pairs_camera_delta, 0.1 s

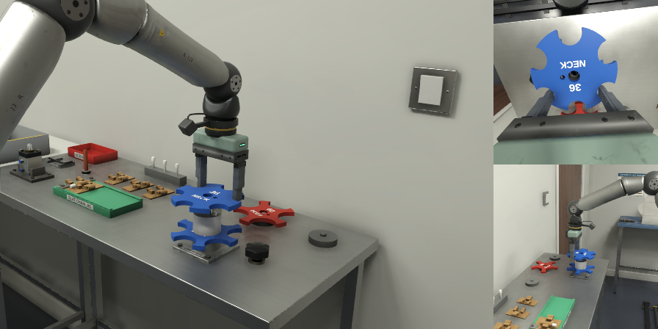R -57 52 1017, -4 96 28, -79 -21 58, 86. Base. Camera 465, 4 -96 -29

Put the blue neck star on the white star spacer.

position x=-1 y=+6 z=+3 rotation rx=+0.0 ry=-0.1 rz=+0.0 grip=-10 | base forward=+0 left=+0 turn_left=+0.0
